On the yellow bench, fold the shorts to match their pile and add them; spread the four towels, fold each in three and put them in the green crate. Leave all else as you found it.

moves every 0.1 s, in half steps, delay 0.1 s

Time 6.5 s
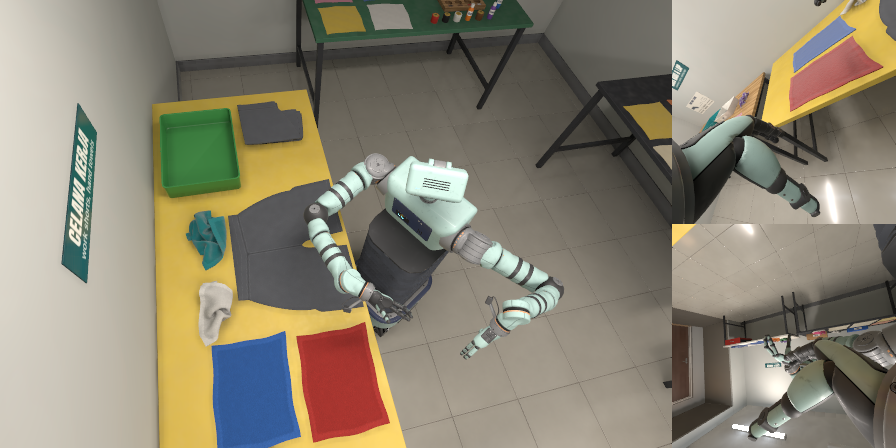C560 R573808335540467414589539526081t513490603i518589604m503590605e509814434 L645832325500600501572500570080t513510603i518411604m503411605e720820374

R311536441578554351500e503590528
R305552462571550354500e503580530
R309556486560546360500e503568532
R325556507551542370500
R348560528548534376500
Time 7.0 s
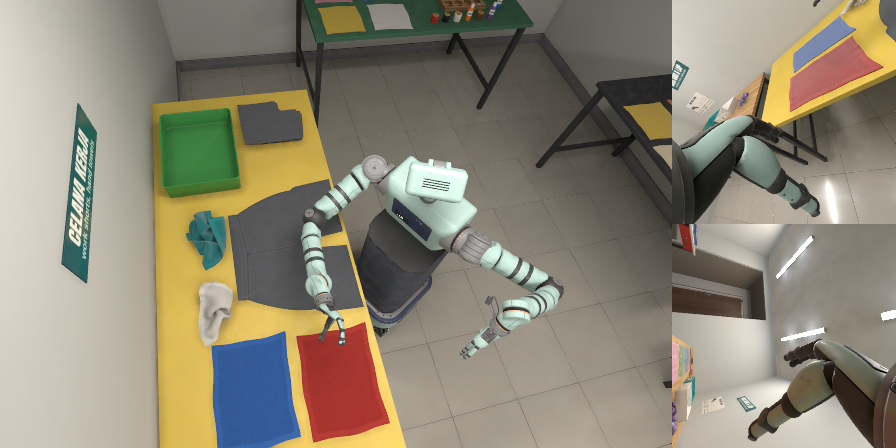C560 R520821322485528405550420468081t513490603i518589604m503590605e508835443 L645832325500600501572499570080t513510603i518411604m503411605e720820374

R375564541543526381500e505542528
R401568551538518390500e506542525
R418574556539510404500e500528524
R417578563546506435500e489504520
R406580569557502478500e476472514
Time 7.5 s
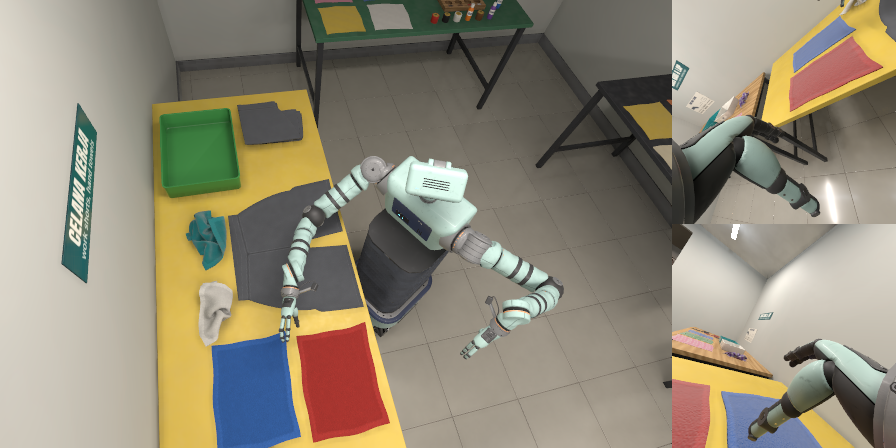C560 R491843335521566428460439432081t513490603i518589604m503590605e508845451 L645832325500600501572500570080t513510603i518411604m503411605e720820374

R391572577563500514500
R383554591564496530500
R387532600560494530500
R399514600551496526500
R416502593542496519500e481444505
